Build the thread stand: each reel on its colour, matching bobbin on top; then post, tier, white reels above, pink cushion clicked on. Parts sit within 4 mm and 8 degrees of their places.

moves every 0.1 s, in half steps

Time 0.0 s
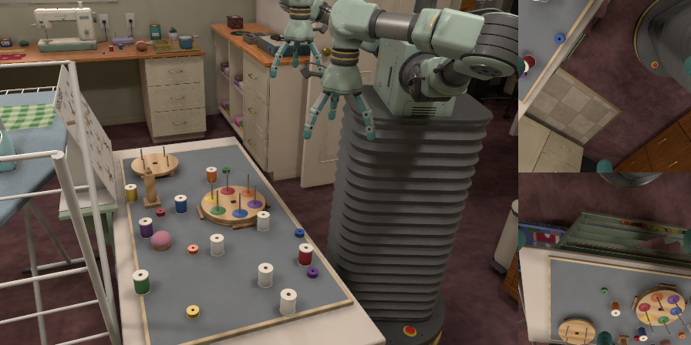C529 R532587567500600500498500400142t500418647i571541647m429541647e535544635 L549596477500600500502500600142t500582647i571459647m429459647e606539436

R503498503 L503498503
B503503503
B510510513
L501498498 B519520525
B527530537
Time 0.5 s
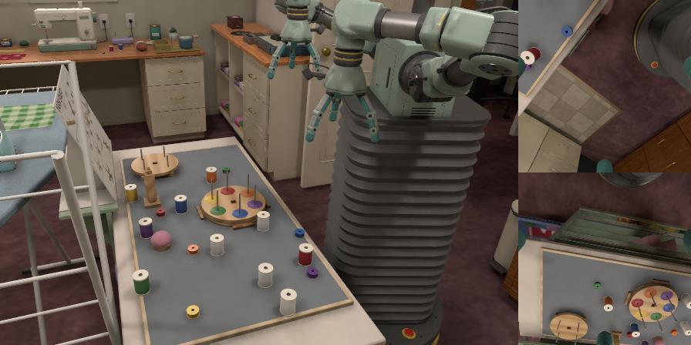C529 R528586559500600499503499400142t500418647i571541647m429541647e529544628 L549595470500600499497501600142t500582647i571459647m429459647e607539432

L493504488 B535538547
B540544554
B543548558
B542549558
B540546556
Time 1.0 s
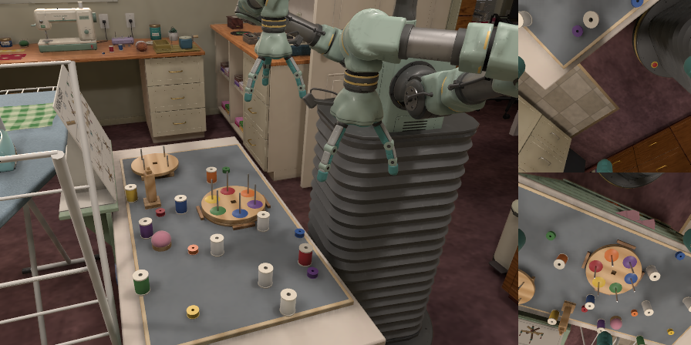C529 R511587513501600500523500403142t500418647i571541647m429541647e500544585 L549597430501600500477500597142t500582647i571459647m429459647e614539407

B536541551
B531534543
B524525532
B515515520
hold
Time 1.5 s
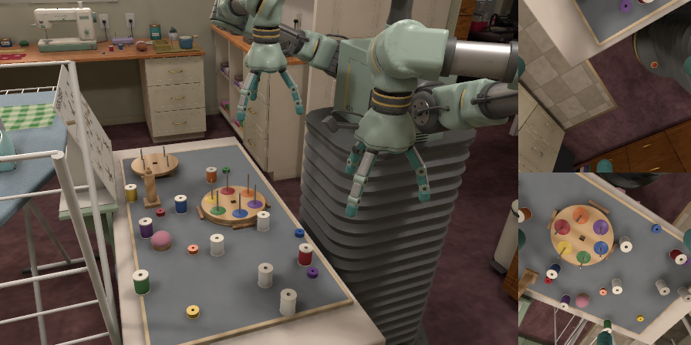C529 R507587485500600501534500406142t500418647i571541647m429541647e485544552 L555597408500600501466499594142t500582647i571459647m429459647e623539391

R503496511
hold
hold
hold
hold
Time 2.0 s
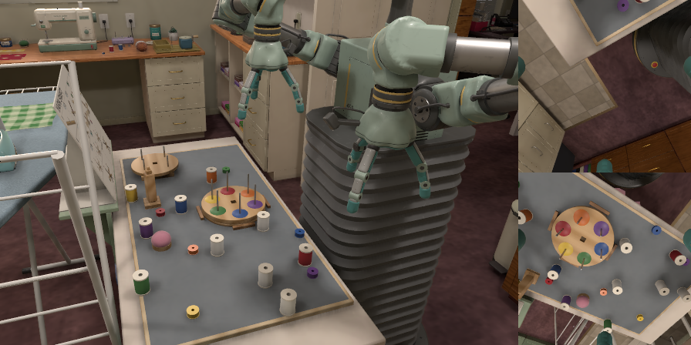C529 R507587486500600500534500406142t500418647i571541647m429541647e485544551 L555596409500600500466500594142t500582647i571459647m429459647e623539391

hold
hold
hold
hold
hold
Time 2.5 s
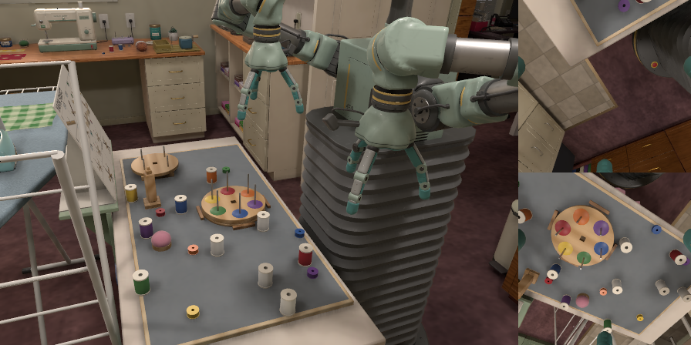C529 R507587486500600500534500406142t500418647i571541647m429541647e485544551 L555596409500600500466500594142t500582647i571459647m429459647e623539391

hold
hold
R501498502
L504498501500496500500
L504498499501492502500
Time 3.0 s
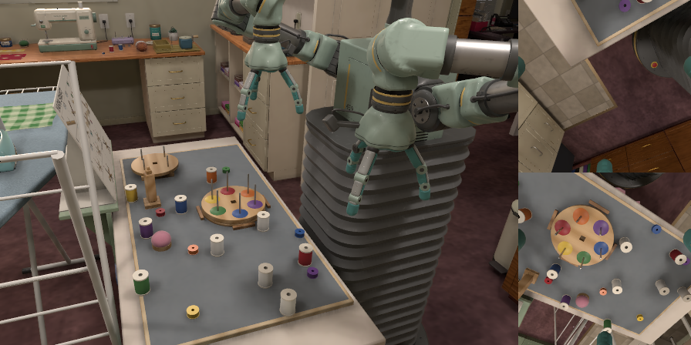C529 R507587486500600500534500406142t500418647i571541647m429541647e485544551 L555596408500600500465500594142t500582647i571459647m429459647e623539391

L506500493505484503500
L505502487507478504500e516520494
L506506483511472505500e518526492
L507510481513466505500e522530493
L507512479515460506500e523542490
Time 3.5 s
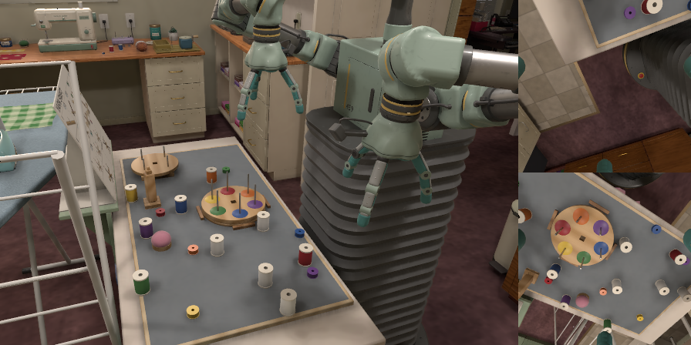C529 R507587486500600500534500406142t500418647i571541647m429541647e485544551 L556598405496600507448492585142t500582647i571459647m429459647e627544390

L506518477517454506500e524550488
L504522476519452505500e522558485
L502528478524448504500e519566484
L497534481526446503500e512570485
L490538483531444502500
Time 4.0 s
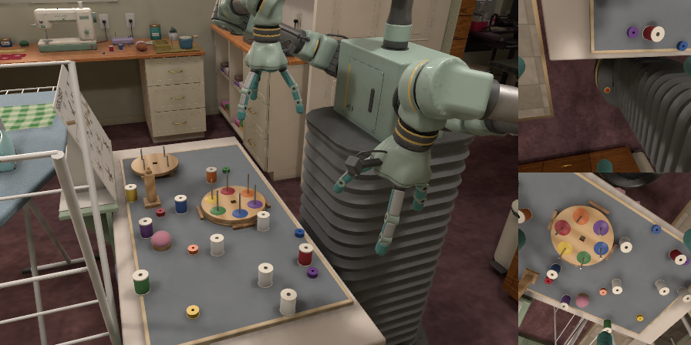C529 R507587486500600500534500406142t500418647i571541647m429541647e485544551 L556604400487597521421477557142t500582647i571459647m429459647e632558387

L483542487532446498500
L475546492534446496500e486586482
L467550500535448493500e474588479
L457550507538450489500e461594482
L446550517537452485500e445590482
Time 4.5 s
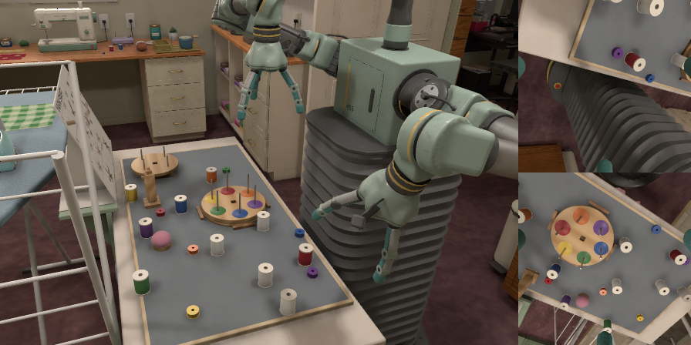C529 R507587486500600500534500406142t500418647i571541647m429541647e485544551 L548614399480590539405472516142t500582647i571459647m429459647e630575383

L436548525536456480500e430584482
L427544533533460477500e415576486
L419538541530462473500e406560488
L411530547526466470500e395546491
L410522553521468468500e387532496
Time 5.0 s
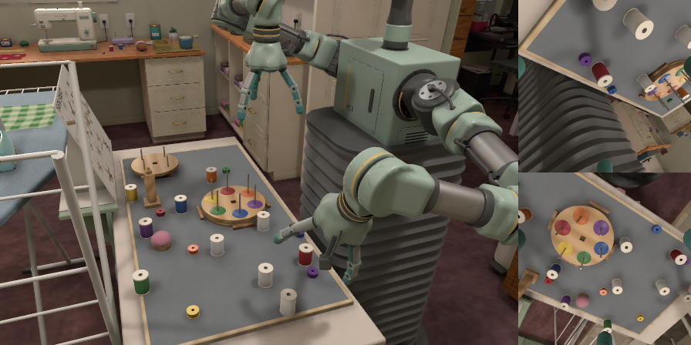C529 R507587486500600500534500406142t500418647i571541647m429541647e485544551 L532623407482582554402490483142t500582647i571459647m429459647e613589380

L409514555513472466500e380516500
L411508557507472465500e377504505
L414502554501474465500e382484509
L422498546492476467500e389472513
L433494534482478473500e403458514
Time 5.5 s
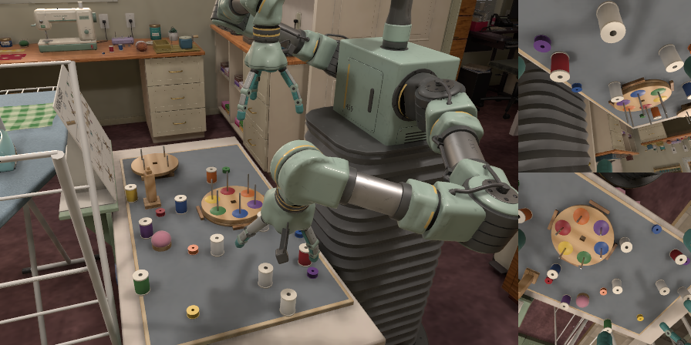C529 R507587486500600500534500406142t500418647i571541647m429541647e485544551 L513625417493584554408516464142t500582647i571459647m429459647e589589381

L442490524475480477500e411446516
L448486516470478480500e423438517
Re501502498 L453482506468478481500e430434521
L458476502467476485500e436432523
L462474494466476487500e444432525
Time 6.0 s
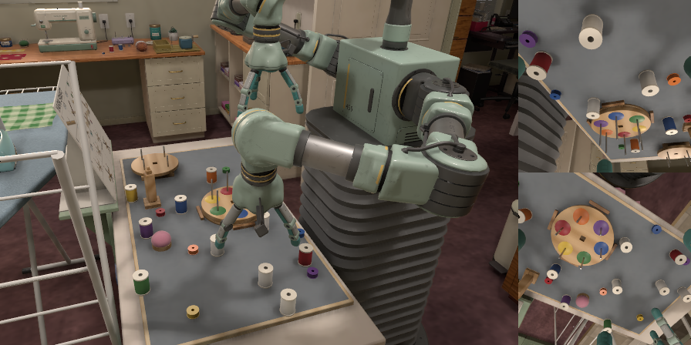C529 R507587486500600500534500406142t500418647i571541647m429541647e485544551 L503623418499594534418519446142t500582647i571459647m429459647e573577385

L468470490467478491500e452432525
L473470485469478494500e460432525
L477468484470478494500e467438524
L480468482472478497500e471444524
L484468481476482498500e478452521
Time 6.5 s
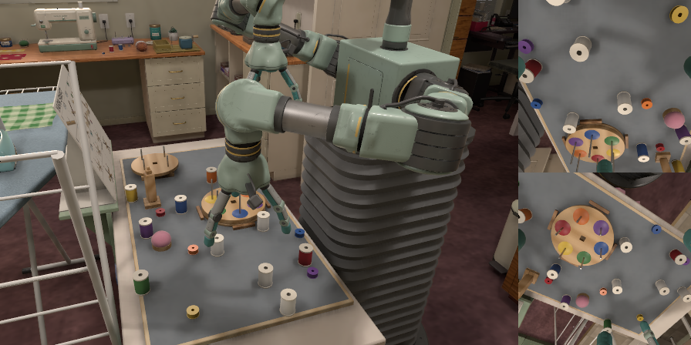C529 R507587486500600500534500406142t500418647i571541647m429541647e485544551 L497618414500599514428510431142t500582647i571459647m429459647e566563389

L486472482478484498500e480460520
L491474485482486499500e483464518
L493478488485488500500e486472515
L496482493489492501500e489480512
Le492488508
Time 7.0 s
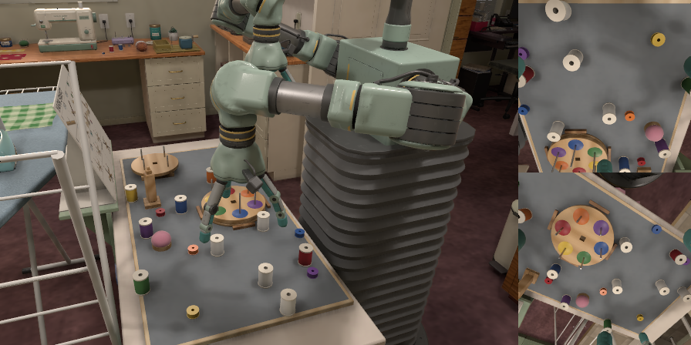C529 R507587486500600500534500406142t500418647i571541647m429541647e485544551 L495613410500600501435501424142t500582647i571459647m429459647e563555392

hold
L501496502
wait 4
L503496505
L505494505
hold
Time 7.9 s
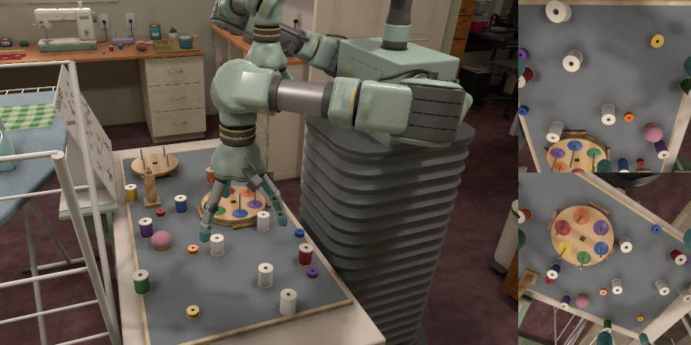C529 R507587486500600500534500406142t500418647i571541647m429541647e485544551 L495612410500600500436500423142t500582647i571459647m429459647e563554393

hold
hold
hold
R480510505499496502500t500508500i493496500m507496500 L488504513t500492500i493504500m507504500
R457524507499492502500t500512500i490494500m510494500 L475510525499496502500t500488500i489506500m511506500
R425544511497486503500t500511500i490494500m510494500 L456520542499494502500t500489500i490506500m510506500
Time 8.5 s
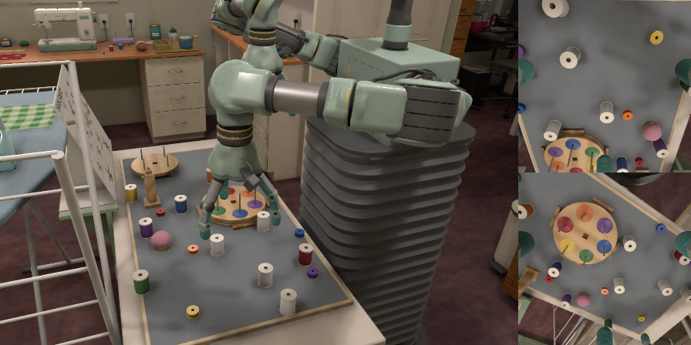C529 R503589486500600500537500407129t500428647i563536647m437536647e484544552 L493613412499600500436500423129t500573647i563464647m437464647e562554393

R401558516497482503500t500509499i491495499m509495499 L441526553499490504500t500491500i491505500m509505500
R388568517497478505500t500506500i491495500m509495500 L428534562498488506500t500494500i490506500m510506500
R384570517498476506500t500505500i491495500m509495500 L425536565498486506500t500495500i490506500m510506500
R384570516498474508500t500505500i490494500m510494500 L425536567500486506500t500495500i491506500m509505500
R384570516498474508500t500507500i490494500m510494500 L425536567500486506500t500493500i490506500m510506500
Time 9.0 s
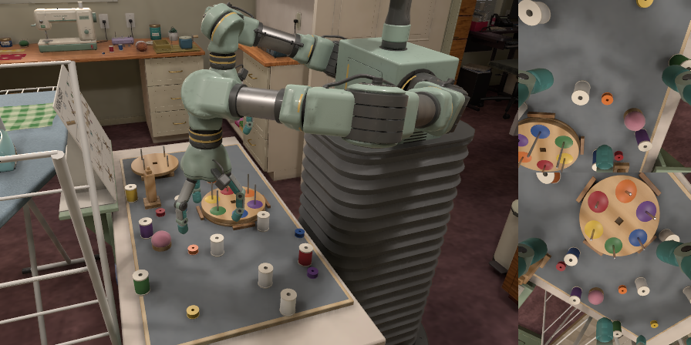C529 R479604489497600498552500415101t500437647i549528647m451528647e480553560 L477621425496600500444498417102t500563647i549472647m451472647e548559401

R384568516498474508500t500508500i490494500m510494500 L425536567500486506500t500492500i490506500m510506500
R384570517498474508500t500508500i490494500m510494500 L425536567500486506500t500492500i490506500m510506500
R382568517498474508500t500508500i490494500m510494500 L423536567500488506500t500492500i490506500m510506500
R382570517498476508500t500508500i490494500m510494500 L425536567500488506500t500491500i489506500m510506500
R382568515498476508500t500509500i490494500m510494500 L423536567500488508500t500491500i490505500m510506500
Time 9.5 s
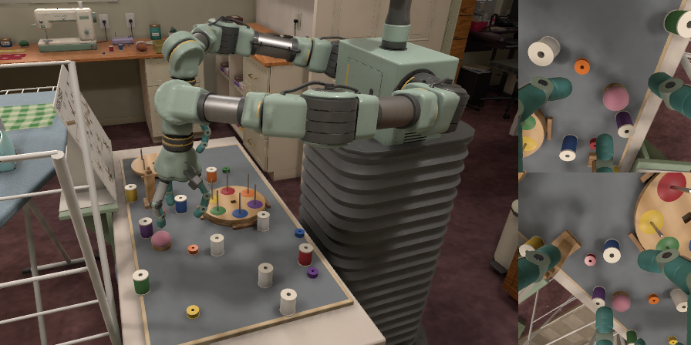C529 R453619492493600496567502426071t500450647i535520647m465520647e477562562 L460629438493600500452496412070t500550647i534481647m466480647e533565414

R385570514500476508500t500511500i495497500m505497500 L425536565500486508500t500489500i495503500m505503500
R385570514500474508500t500512500i496498500m504498500 L425536565500486506500t500488500i496502500m504502500
R387568514500474508500t500512500 L428536564500486506500t500488500
R389568515500476508500t500502499i494497498m506497498 L433538561500488506500t500498499i494503498m506503498
R400566511500478508500t500503500i499500500m501499500 L441538553500490506500t500497500i499500500m501500500
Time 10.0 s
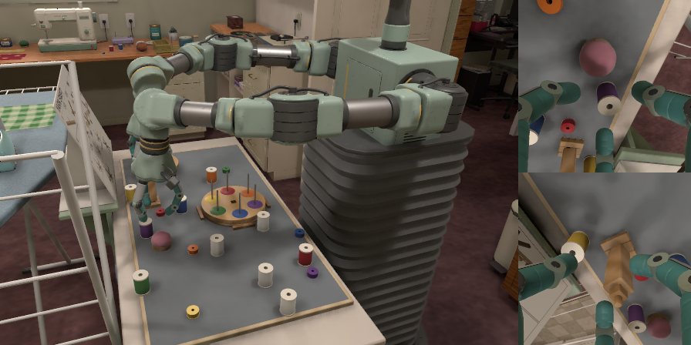C529 R428635494489599494579505439051t500463646i528516646m472516646e477572556 L443638452489599499461495408051t500537647i527484646m472484646e520573433

R425560510498484506500t500503499i497498499m503498499 L459536539t500498500
R453548506t500508498i494496498m506496498 L477528523
R479528503499496504500t500501500i500499500m501500500 L493516511m499500500
Rt500500501i503502501m497502501 Li501500500
L506500502
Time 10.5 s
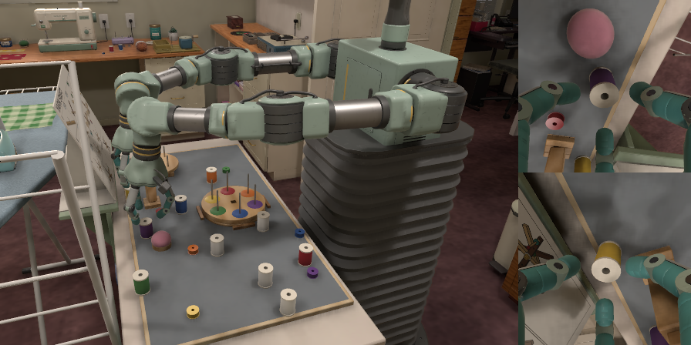C529 R419643495487599493583507444047t500467646i527515646m473515646e478579548 L438643456487599499463494407051t500534647i529483647m471483647e516578444

R506498502
hold
hold
hold
R506496502
R510494503 L509496498
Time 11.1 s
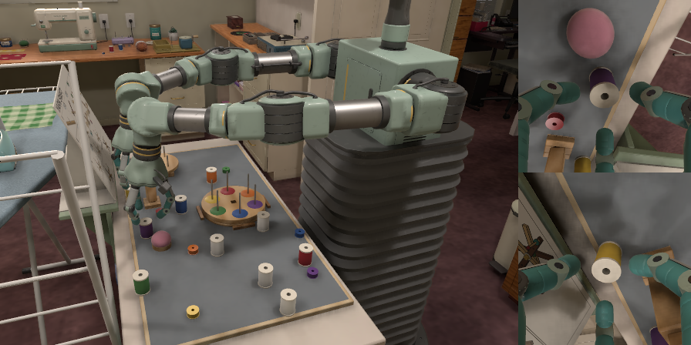C529 R419643495487599493583507444050t500467647i529517647m471517647e478579548 L438643456487599499463494407051t500534647i529483647m471484647e516578445

R510492503
R510494503
hold
hold
hold
R506496502 L504528499499500502500t500491500i492505500m507504500
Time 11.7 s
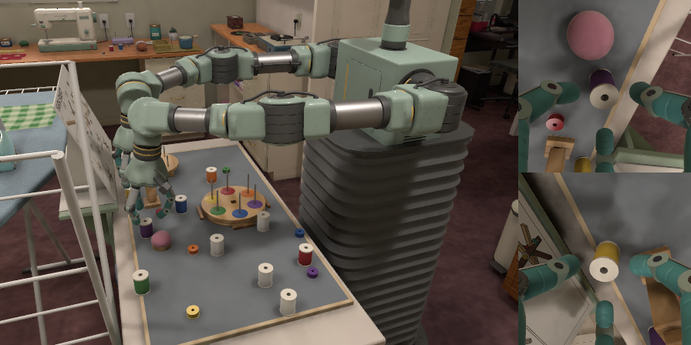C529 R419643495487599493583507444050t500467647i529517647m471517647e478579549 L438643455487599499463494407051t500534647i529483647m471484647e516578444

L501554498t500487500i489506500m510506500
L502562499t500487500i489506500m511506500
L502544501499500502500t500494500
L504516499t500495498i494504498m505503498
L506502500t500493496i490506495m509505495
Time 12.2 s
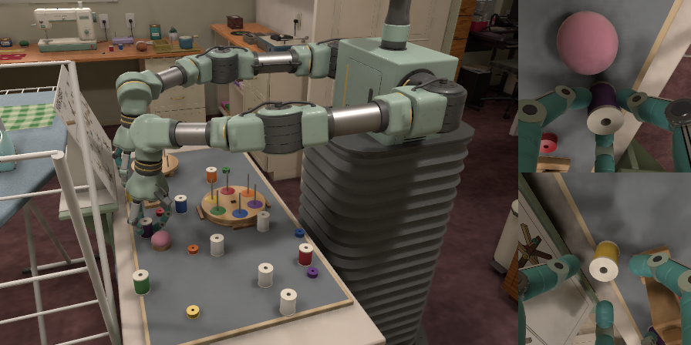C529 R419642495487599493583507444050t500467647i529517647m471517647e478579549 L438652455486599499463494407027t500521647i519489647m481489647e516584445

L506498500t500490495i487508493m512507494
hold
hold
Li489507495
hold
hold
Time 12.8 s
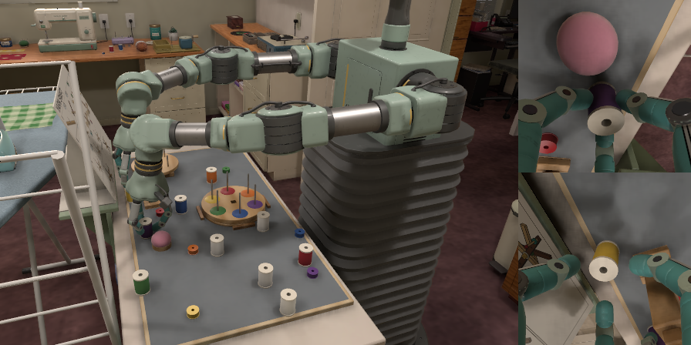C529 R419643495487599493583507444050t500467647i529517647m471517647e478579549 L438652455486599499463493407026t500520646i518490646m481489646e516584445

L510476503
L517452505
L536428513500498500500
L562420524500496500500
L588426535500494500500
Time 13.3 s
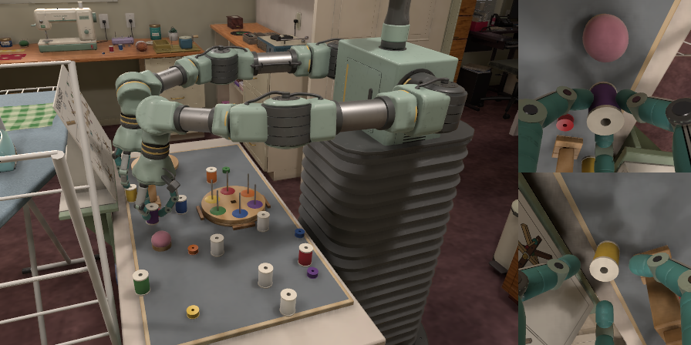C529 R419643495487599493583507444050t500467647i529517647m471517647e478579549 L444641458486599498464493407025t500520646i518490646m482489646e518577438

L606438544500494500500
L617450551
L620454554502494499500i489506495m511508495
L620456554
L620458554501494498500
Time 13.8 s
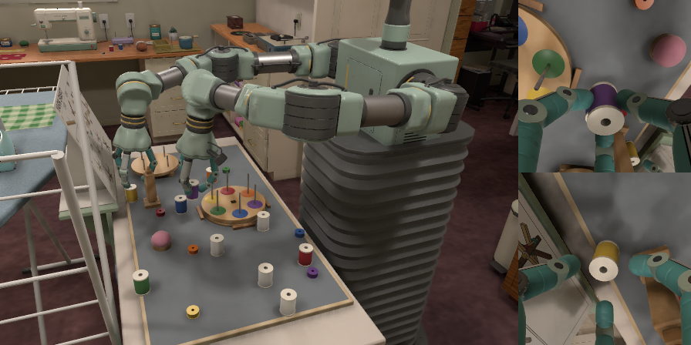C529 R419643495487599493583507444050t500467647i529517647m471517647e478579549 L467631468485599498468493406025t500520646i517490646m482489646e527567422

L621458552501494498500
L620460554
L620460554501494498500
L620464554
L609482549501496498500
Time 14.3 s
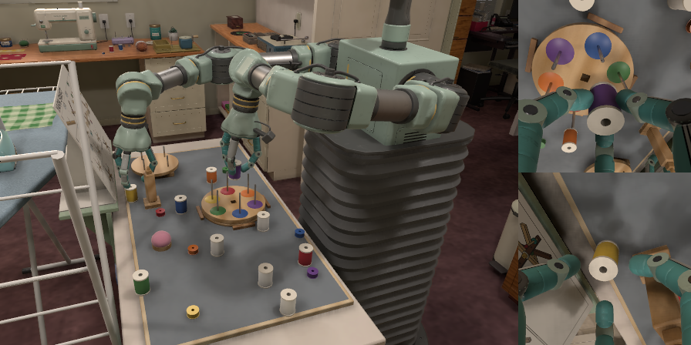C529 R419642495487599493583507444050t500467647i529517647m471517647e478579549 L493623479486599497472493404025t500520646i517490646m481489646e531560418

L593506541501496498500
L563528529m511509494
L535536515
L514526508
hold
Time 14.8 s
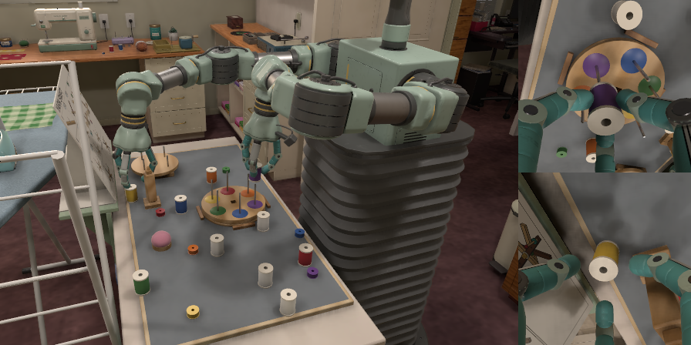C529 R419643495487599493583507444050t500467647i529517647m471517647e478579549 L503628484486599497473493404025t500520646i517490646m481490646e530563419

L504502501
hold
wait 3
L499498502
L498498501
hold
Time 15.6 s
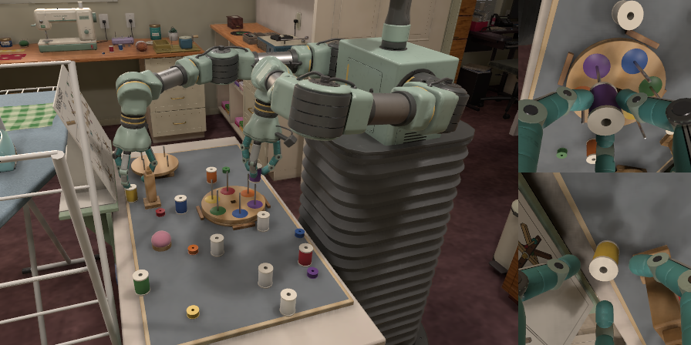C529 R419643495487599493583507444050t500467647i529517647m471517647e478579549 L503628484486599497473494404025t500520646i517490646m481490646e530563419

hold
hold
R500500500 L502504501502500494500
R496502499 L504508501503500488500
L504514501503500488500
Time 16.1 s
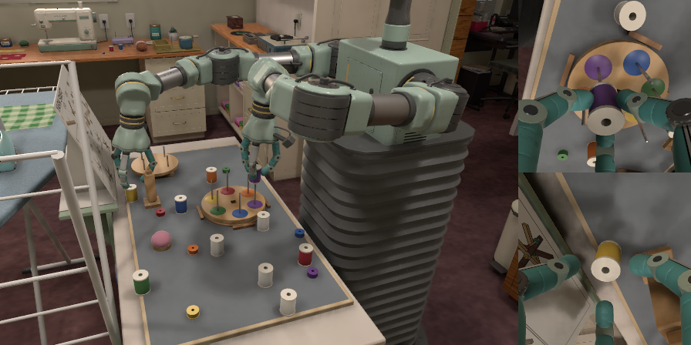C529 R419643495487599493583507444050t500467647i529517647m471517647e478579548 L503629484490600498473496404025t500520646i517490646m481490646e530564419

L502514501
L502514501
R505498503 L502514501
hold
L504504501
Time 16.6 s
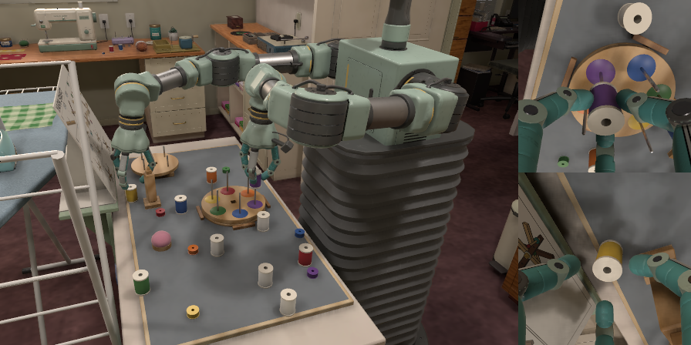C529 R418643495487599493583507444050t500467647i529517647m471517647e479580547 L503633484492600499473497404025t500520646i517490646m481490646e529567419

hold
hold
hold
R506526502t500509500i493496500m507496500 L501522502
R506550502499500502500t500512500i490494500m510494500 L501546502t500491497i491507496
R506558502t500512500i490494500m511494500 L502566501
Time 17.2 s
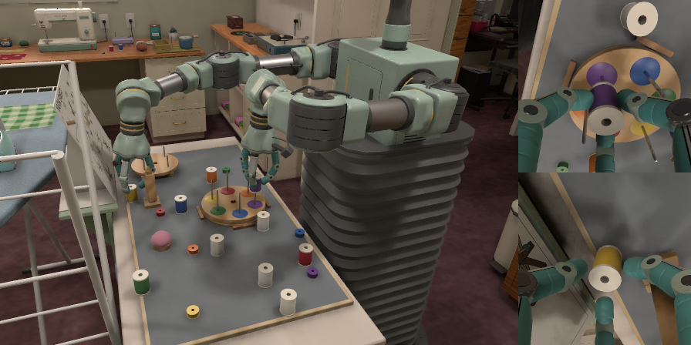C529 R418649495487599493583507444034t500476647i522513647m478513647e479582546 L503638484492600499473497404025t500521646i517490646m481490646e529569419

R504540501t500505500i492495500m508496500 L502566501
Rt500504498i495497498m505497498 L502552501
R506500502t500507497i491495496m509495496 L504536501
Rt500511496i488494494m512493494 L502518501
Rt500510496
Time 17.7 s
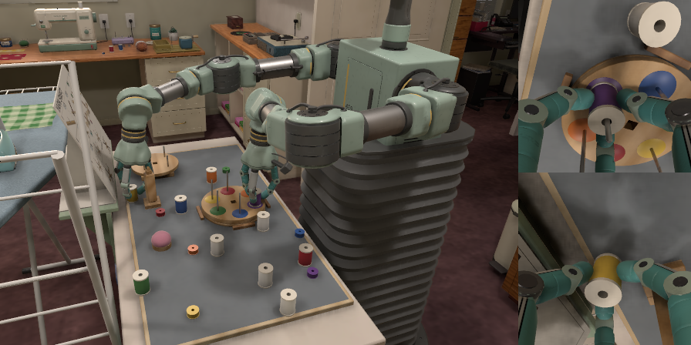C529 R418652495486599493583508444025t500480646i518510646m482511646e479585546 L503647484492600499473497404025t500521647i517491646m481490646e528577419

hold
hold
R504472501 Lt500495498i495503498m506504497
R504444501 L502498501t500499500i499500500m501500500
R503412503500502500500 Lt500502500i501499500m499499500
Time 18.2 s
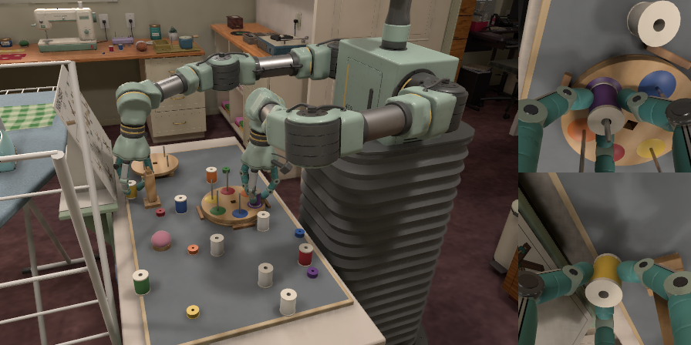C529 R418647494486599493583508444025t500480646i518511646m482511646e479583546 L503647484492600499473497404027t500521647i518490647m481489646e528577419

R507394504 L502494501t500503500i502499500m498499500
R512384503 L502474501t500504500i503499500m497499500
R520384501500502500500 L502450499t500508500i508496500m493496500
R546392497 L506422493500498500500t500510500i510494500m492495500
R576406495 L513410483i508495500
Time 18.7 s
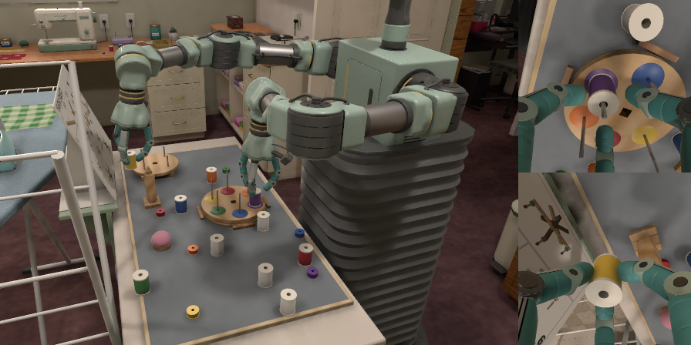C529 R422624494486599493582508443025t500480646i518511646m482511646e478569550 L503638483492600499473497404045t500531647i526486647m473485646e529573418

R607430493500502500500 L528422456501496498500
R627452489 L544446427501496496500
R640468487501504498500e498480549 L556482403501494496500
R644476486 L562508390501494496500
R644480486501504498500 L565526385500492494500
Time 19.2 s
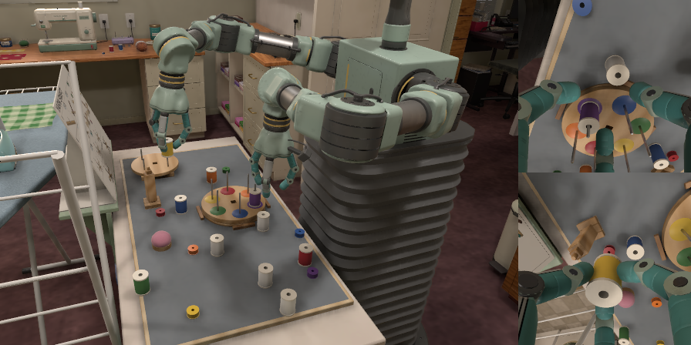C529 R446615492486599493581508441025t500480646i518511646m482511646e478560563 L511631469494600499476498403051t500534647i529484647m471484646e542567405

R642484487 L565530385500494494500
R631498488 L565530387500494494500
R616516491501502498500 L564530388502494494500
R583546492 L561532392501494496500
R549566496501502498500 L557534399501494496500
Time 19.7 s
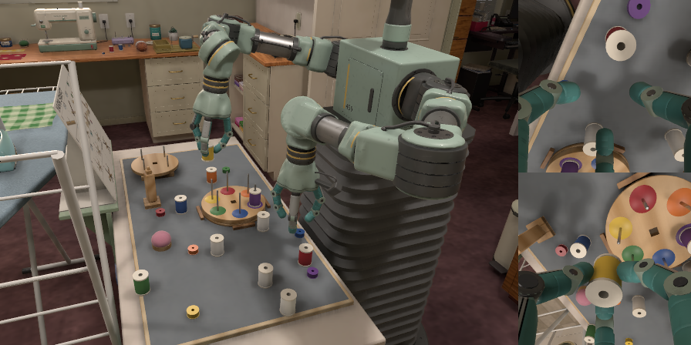C529 R473618489485599494579508440025t500480646i518511646m482511646e478560564 L526638442498600500481500402051t500534647i529484647m471484646e567572387

R523570500 L545534423499496496500
R508558502 L530532450
R503534505 L514520477
R501516504
L502500499
